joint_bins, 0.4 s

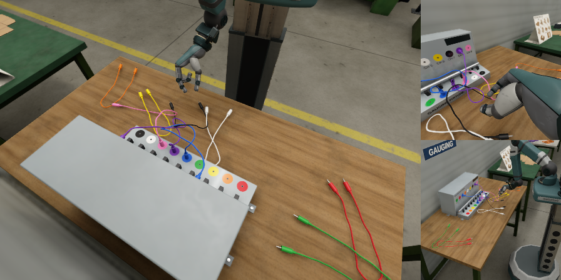R joints 22 55 141 -63 63, 456 -119 966, 58 35 -74, 37 -92 -14, 12, tips 15 27 125, 15 66 125, 7 43 74. Torso joints 829. Camera 929 135 1447, -51 -20 -83, -35 94 -1

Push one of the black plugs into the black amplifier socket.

127 175 110 97 86 33 128 128 128 128 128 128 128 128 128 128
